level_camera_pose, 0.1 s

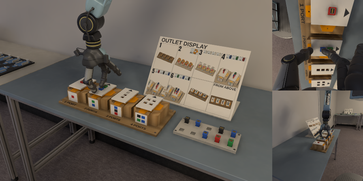R -161 470 962, 3 100 5, 49 -5 87, 27, tips 0 -27 176, 30 123 159, 0 23 176, -30 124 158. Camera 577, 1 46 89, 100 -1 0
R460618491503600505549495587027t500500500i500500500m500500500r500500500

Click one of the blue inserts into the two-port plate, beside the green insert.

R460620490502600504550495587029i500501499m500502503
